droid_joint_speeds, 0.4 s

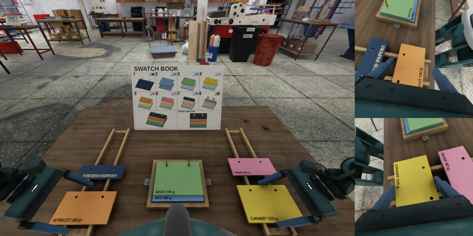R joints 35 97 -67 124 -54 48 -89, 273 -279 29, -1 67 -74, 100 0 0, 99. L joints 24 104 -55 129 -47 47 -92, 254 274 57, -3 -67 -74, -100 3 1, 102. Torso joints 399. Base. Head 0 39. Camera 115 0 477, 77 0 -64, 0 -100 0

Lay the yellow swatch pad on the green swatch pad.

[0.03, 0.04, 0.05, 0.04, 0.02, 0.05, 0.05, 0.20, 0.00, 0.00, 0.00, 0.00, 0.00, 0.00, 0.00, 0.07, 0.000, 0.000, 0.000, 0.000, 0.00, 0.00]
